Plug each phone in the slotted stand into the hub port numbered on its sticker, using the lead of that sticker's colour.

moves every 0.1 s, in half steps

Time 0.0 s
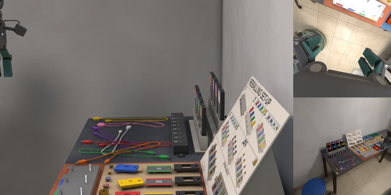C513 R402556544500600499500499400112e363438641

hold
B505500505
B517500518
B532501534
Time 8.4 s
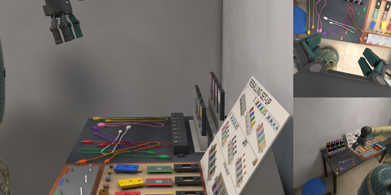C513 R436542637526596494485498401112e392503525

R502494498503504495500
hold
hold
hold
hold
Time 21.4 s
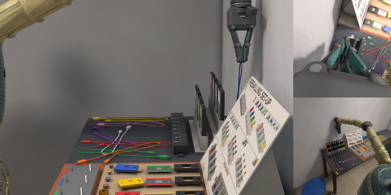C513 R569556613500597475400501503001e454494593

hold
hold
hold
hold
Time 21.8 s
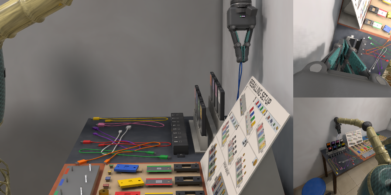C513 R569556613500597475400501503001e454494593

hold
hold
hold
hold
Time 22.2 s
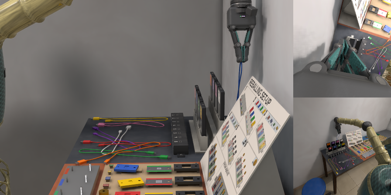C513 R569556613500597475400501503001e454494593

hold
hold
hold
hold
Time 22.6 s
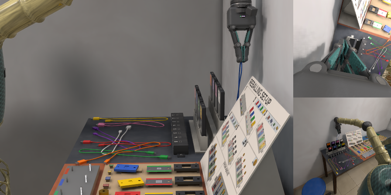C513 R569556613500597475400501503001e454494593

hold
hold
R498484509
R499470523
R498452549
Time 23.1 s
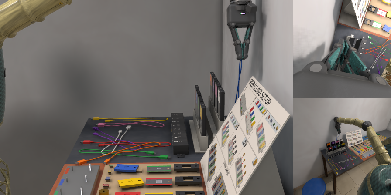C513 R569553615500597475400501503001e454493594

R499446574e508484547
R500450592e512488559
R500462600e514490569
R499470606e515492574
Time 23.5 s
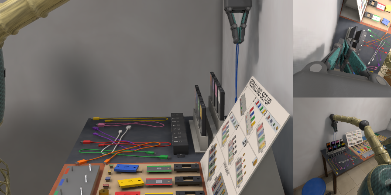C513 R569543634500597475400501503001e456490607

R498476611e516498576
R500482610e516504578
R501488612500498502500e515510583
R499494613
